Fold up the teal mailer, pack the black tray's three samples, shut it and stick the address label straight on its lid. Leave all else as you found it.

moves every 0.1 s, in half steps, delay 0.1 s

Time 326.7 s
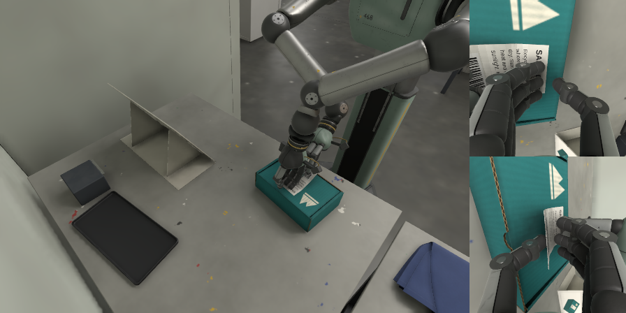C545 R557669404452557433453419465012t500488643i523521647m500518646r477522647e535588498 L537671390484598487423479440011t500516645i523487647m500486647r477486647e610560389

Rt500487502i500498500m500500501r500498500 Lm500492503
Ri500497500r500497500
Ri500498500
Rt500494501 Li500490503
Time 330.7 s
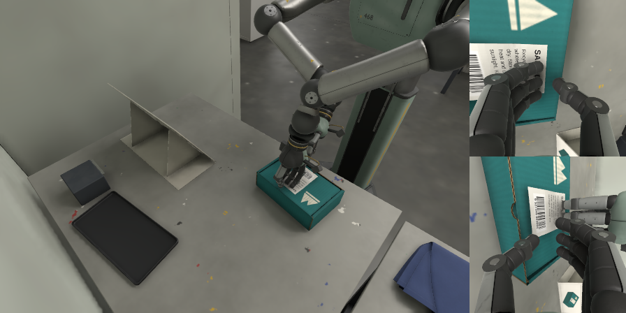C545 R556665417458559431454421460023t500479645i523519647m500519647r477519647e527581508 L538671391485598487423480439013t500516645i523485647m500485646r477485647e610560390

R451496523522450501500e461456584 Li500498502
R453500509526444501500e469482584
R456500506526444503500e481480559
R458502504526442503500e490468528
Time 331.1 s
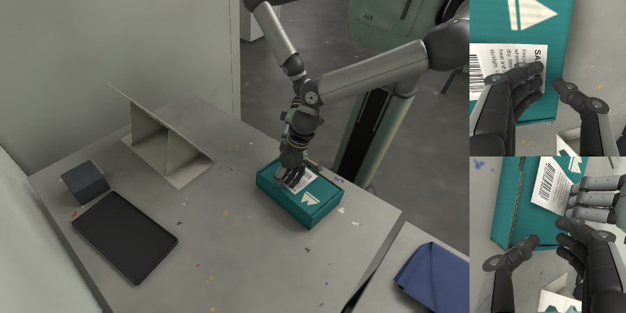C545 R546664423481569430474428436023t500479645i523519647m500519647r477519647e518570524 L538671391485598487423480439012t500516645i523485647m500485646r477485647e610560389

R458500500528442504500e498474506
R458500500528444504500
R460502500528446502500
R464506498526446501500 Lm500498502
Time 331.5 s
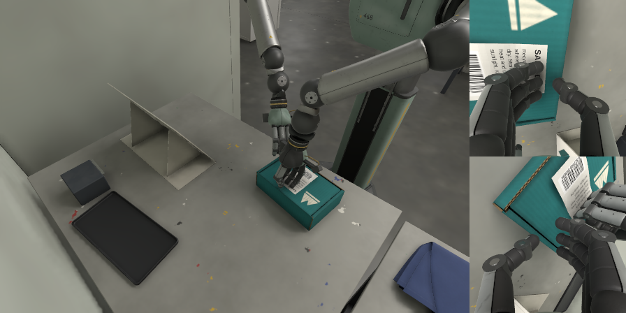C545 R537665424506581442509442419023t500479645i523519647m500519647r477519647e517564526 L538671391485598487423480439012t500516645i523485647m500485646r477486647e610560389

R470514492524450503500
R482526491520462503500e522512435
R499534488510482501500
R507536490
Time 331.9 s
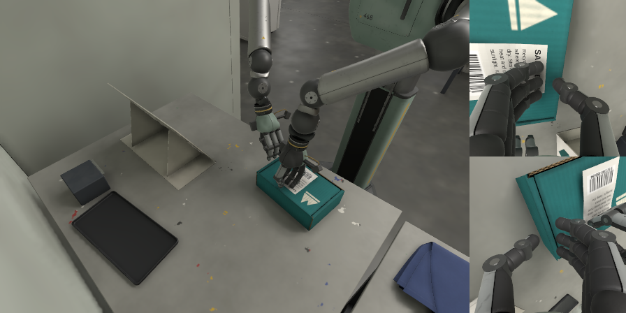C545 R530668423522590462540457419023t500479645i523519647m500519647r477519647e522561514 L538671391485598487423480440012t500516645i523485647m500486647r477486647e610560389

R504528494
R500524500
R500524502
R498526502 Li500498501m500497501
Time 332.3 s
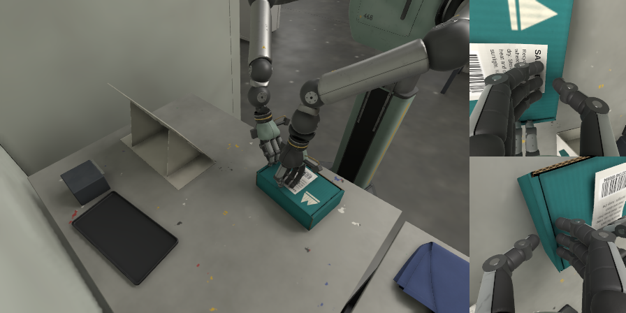C545 R531674422523590463542457420023t500479645i523519647m500519647r477519646e523566511 L538671391485598487423480439012t500516645i523486647m500486647r477486647e610560389

R498526502 Li500497501
hold
Rr500499502
hold
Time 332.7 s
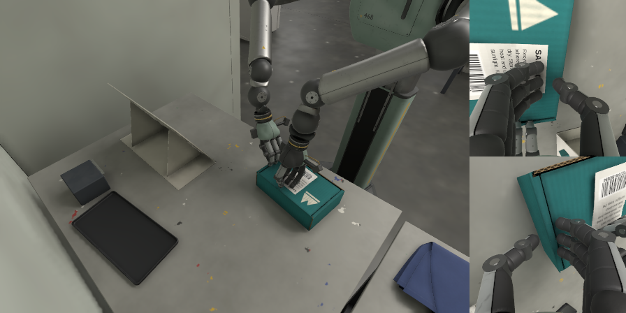C545 R531674422523589461542455421023t500479645i523519647m500520646r477520645e523567512 L538671391484598487423479440012t500516645i523486646m500486646r477486647e610561390

Rm500499501 L496514496
Rm500498501r500499503 L492514494500498500500r500497501
L496512498m500497501
L508514506
